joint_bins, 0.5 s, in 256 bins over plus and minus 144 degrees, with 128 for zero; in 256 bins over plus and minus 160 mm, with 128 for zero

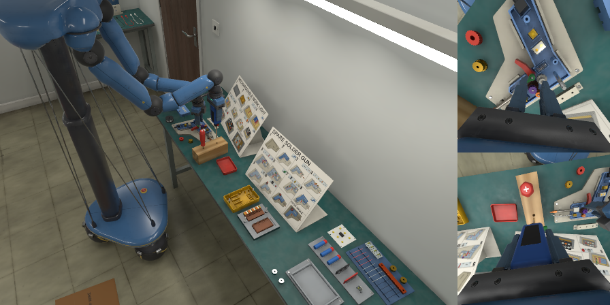R joints -12 28 84 0 -112 -11, 580 -105 258, 0 0 -100, -40 91 0, 46. L joints -14 14 70 0 -84 -16, 506 113 64, 0 0 -100, 50 87 0, 26. Torso joints 836. Base. Camera 403 -1487 1289, 13 72 -68, 99 -17 1

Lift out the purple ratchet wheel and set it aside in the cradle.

128 128 128 128 128 128 98 128 131 124 128 129 161 72 128 128 128 128
